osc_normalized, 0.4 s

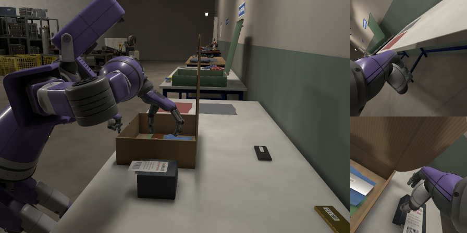R 438 -203 961, 1 0 -100, 96 -28 1, 64, tips 15 7 124, 21 87 126, 4 86 125, -13 87 122. L 275 476 752, 21 14 -97, -80 -55 -25, 0, tips 21 -44 80, 18 -48 125, 6 -44 75, -10 -40 66. Base. Camera 314 -1129 1251, 16 95 -25, 99 -17 1

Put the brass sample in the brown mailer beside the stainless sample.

[-0.054, -0.441, -0.006, -0.003, 0.012, -0.050, -0.33, 0.000, 0.000, 0.000, 0.000, 0.000, 0.000, 0.000, 0.000, 0.000, 0.000, 0.000, 0.000, 0.000, 0.000, 0.000, 0.000, 0.000, 0.000, 1.00, 0.000, 0.000, 0.000, 0.000, 0.000, 0.000, 0.000, 0.000, 0.000, 0.000, 0.000, 0.000, 0.000, 0.000, 0.000]
